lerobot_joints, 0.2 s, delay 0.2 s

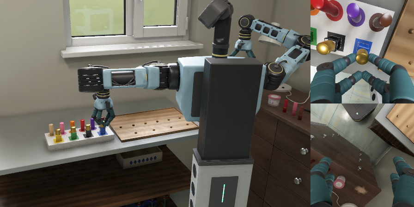R joints 121 57 -96 106 113 -105 -4, 422 -240 1121, 0 0 -100, 57 82 0, 112, tips 19 -66 131, 19 66 131, -19 66 131, -19 -66 131. L joints 78 114 -96 126 84 -74 133, 274 466 873, -1 0 -100, 52 -85 0, 16, tips 19 16 130, 19 -17 130, -19 -6 127, -19 5 127. Torso joints 678. Base. Camera -1201 407 1552, 92 -12 -36, -11 -99 3
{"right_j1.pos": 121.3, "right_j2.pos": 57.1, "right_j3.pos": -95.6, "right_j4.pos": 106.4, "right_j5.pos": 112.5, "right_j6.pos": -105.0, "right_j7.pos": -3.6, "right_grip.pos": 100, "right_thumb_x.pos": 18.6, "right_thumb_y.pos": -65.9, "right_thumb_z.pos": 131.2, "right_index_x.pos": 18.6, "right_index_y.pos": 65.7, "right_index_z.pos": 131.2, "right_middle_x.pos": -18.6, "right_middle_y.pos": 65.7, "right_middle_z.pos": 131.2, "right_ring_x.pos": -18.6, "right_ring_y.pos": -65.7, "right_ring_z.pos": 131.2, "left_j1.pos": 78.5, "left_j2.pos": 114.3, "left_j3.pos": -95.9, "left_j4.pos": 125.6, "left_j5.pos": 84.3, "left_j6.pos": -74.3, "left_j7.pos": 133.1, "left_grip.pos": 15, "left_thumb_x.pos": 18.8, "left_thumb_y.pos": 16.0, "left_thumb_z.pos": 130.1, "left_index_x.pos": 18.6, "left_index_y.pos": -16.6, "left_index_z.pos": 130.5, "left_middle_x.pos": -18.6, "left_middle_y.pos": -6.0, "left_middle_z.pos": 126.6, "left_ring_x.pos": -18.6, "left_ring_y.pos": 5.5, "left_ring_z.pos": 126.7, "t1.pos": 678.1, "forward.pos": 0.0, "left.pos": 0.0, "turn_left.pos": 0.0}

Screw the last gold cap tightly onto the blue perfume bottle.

{"right_j1.pos": 121.3, "right_j2.pos": 57.0, "right_j3.pos": -95.6, "right_j4.pos": 106.2, "right_j5.pos": 112.6, "right_j6.pos": -105.1, "right_j7.pos": -3.6, "right_grip.pos": 100, "right_thumb_x.pos": 18.6, "right_thumb_y.pos": -65.8, "right_thumb_z.pos": 131.2, "right_index_x.pos": 18.6, "right_index_y.pos": 65.7, "right_index_z.pos": 131.2, "right_middle_x.pos": -18.6, "right_middle_y.pos": 65.7, "right_middle_z.pos": 131.2, "right_ring_x.pos": -18.6, "right_ring_y.pos": -65.7, "right_ring_z.pos": 131.2, "left_j1.pos": 78.4, "left_j2.pos": 114.5, "left_j3.pos": -95.6, "left_j4.pos": 121.9, "left_j5.pos": 85.3, "left_j6.pos": -74.4, "left_j7.pos": 64.4, "left_grip.pos": 1, "left_thumb_x.pos": 18.7, "left_thumb_y.pos": 2.4, "left_thumb_z.pos": 125.0, "left_index_x.pos": 18.6, "left_index_y.pos": 6.2, "left_index_z.pos": 120.5, "left_middle_x.pos": -18.6, "left_middle_y.pos": 4.1, "left_middle_z.pos": 121.6, "left_ring_x.pos": -18.6, "left_ring_y.pos": -3.8, "left_ring_z.pos": 122.3, "t1.pos": 677.5, "forward.pos": -0.1, "left.pos": 0.1, "turn_left.pos": 0.0}
